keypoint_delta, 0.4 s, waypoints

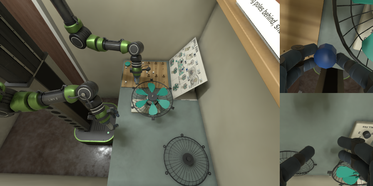R -127 653 215, 34 94 6, -18 1 98, 34, tips 0 -26 146, 12 25 146, -12 25 147. L -19 698 523, -2 99 13, 5 13 -99, 25, tips 0 21 145, 12 -21 147, -12 -21 146. Base. Camera 877, 0 86 51, 100 0 0

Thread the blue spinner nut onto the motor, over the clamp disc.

R501499500498501504499501495t500500500i500500500m500500500 L545481451499498512482502479t500490496i500511496m500507497 B500499500
